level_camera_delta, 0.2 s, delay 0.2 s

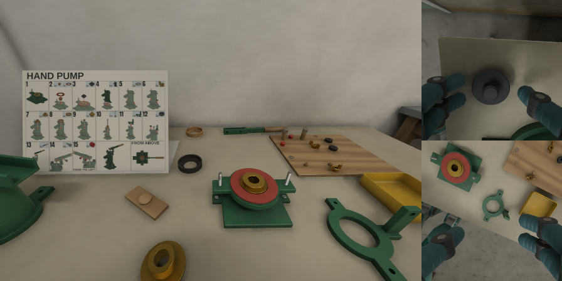R 247 -79 235, -1 100 0, 87 0 49, 58, tips 0 -38 145, 12 37 147, -12 37 147. L -529 277 104, -1 100 -1, -1 1 100, 56, tips 0 37 146, 12 -36 147, -12 -36 147. Base. Head 0 30. Camera 309, 0 50 87, 100 0 0

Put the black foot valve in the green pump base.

R500500500500500500501t500500500i500500500m500500500 L500507500500500500495t500495500i500504500m500504500
